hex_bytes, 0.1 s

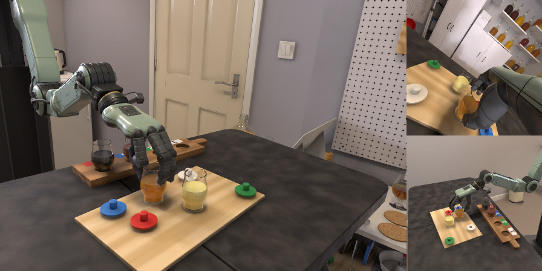R -86 291 572, 24 94 -23, 68 -33 -66, 63, tips 20 15 149, 30 98 150, 8 97 150, -13 48 79. Camera 1293, 2 32 95, 100 -7 0

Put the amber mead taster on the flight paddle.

8027ED83F8008008008508008108008007EF8008007EC800800800800
